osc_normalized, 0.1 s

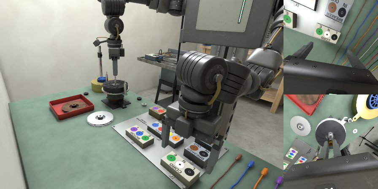R 449 -339 1025, 0 0 -100, -67 -74 0, 14. L 640 153 959, 0 0 -100, 0 100 0, 110. Base. Camera 956 278 1253, -69 -60 -40, -67 74 3

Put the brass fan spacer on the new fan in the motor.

[0.001, -0.002, -0.020, 0.000, 0.000, 0.000, 0.99, 0.000, 0.000, 0.000, 0.000, 0.000, 0.000, -1.00, 0.000, 0.000, 0.000]
